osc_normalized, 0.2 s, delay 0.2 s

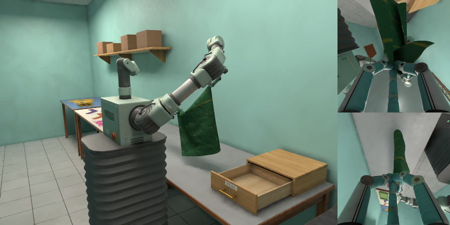R 511 -103 556, 14 31 -94, -92 40 -1, 0, tips 0 -9 143, 6 1 141, -9 2 142. L 471 178 367, -4 -99 -11, 97 -2 -23, 0, tips 0 9 143, 6 -5 142, -4 -4 142. Base. Camera -449 -1204 691, 51 84 -20, 85 -52 -3

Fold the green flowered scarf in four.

[0.016, 0.004, -0.064, 0.031, 0.059, -0.134, 0.62, 0.000, 0.000, 0.000, 0.000, 0.000, 0.000, 0.000, 0.000, 0.000, 0.051, 0.085, 0.044, 0.104, -0.159, -0.003, 0.62, 0.000, 0.000, 0.000, 0.000, 0.000, 0.000, 0.000, 0.000, 0.000, 0.000, 0.000, 0.000]
